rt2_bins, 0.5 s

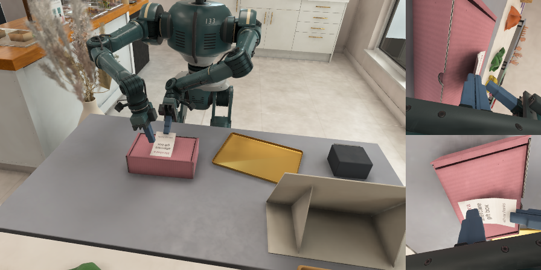R 554 -76 132, -1 24 -97, -100 -5 0, 0. L 473 -43 115, 86 5 -50, 50 3 87, 0. Base. Camera 1355 221 720, -82 -12 -56, -16 99 3

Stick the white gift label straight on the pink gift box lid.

0 130 160 96 128 128 128 255 125 128 117 128 128 128 255 128 128 128
